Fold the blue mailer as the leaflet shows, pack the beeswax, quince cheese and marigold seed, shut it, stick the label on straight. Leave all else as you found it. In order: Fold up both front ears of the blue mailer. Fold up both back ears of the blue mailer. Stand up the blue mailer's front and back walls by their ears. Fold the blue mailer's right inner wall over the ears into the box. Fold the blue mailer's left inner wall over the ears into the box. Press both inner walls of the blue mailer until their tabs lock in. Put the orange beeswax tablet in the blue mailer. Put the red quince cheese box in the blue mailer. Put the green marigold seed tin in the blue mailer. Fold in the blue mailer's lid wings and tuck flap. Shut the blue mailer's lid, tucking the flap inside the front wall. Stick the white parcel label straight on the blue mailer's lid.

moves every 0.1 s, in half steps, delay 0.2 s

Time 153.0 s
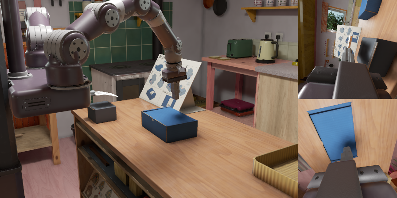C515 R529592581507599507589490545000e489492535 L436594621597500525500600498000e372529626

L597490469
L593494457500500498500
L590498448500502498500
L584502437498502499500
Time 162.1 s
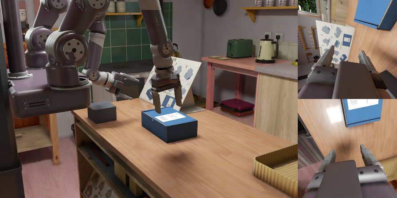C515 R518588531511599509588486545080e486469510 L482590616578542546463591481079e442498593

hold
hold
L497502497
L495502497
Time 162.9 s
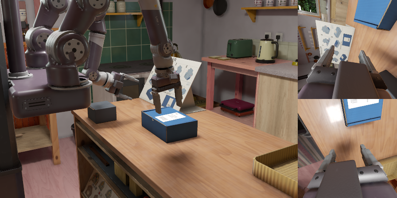C515 R519588531512599508588486545080e486469510 L481590616578542546463591481079e442498593

hold
hold
hold
hold
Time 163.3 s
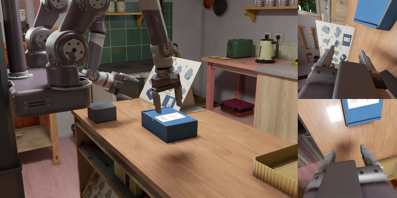C515 R519588531512599508588486545080e486469510 L481590616578542546463591481079e442498593

hold
hold
hold
hold
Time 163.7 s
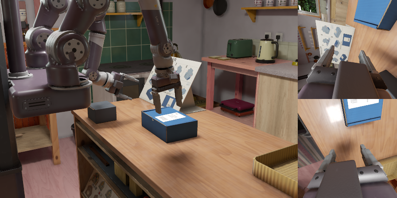C515 R519588531512599508588486545080e486469510 L481590616578542546463591481079e442498593

done
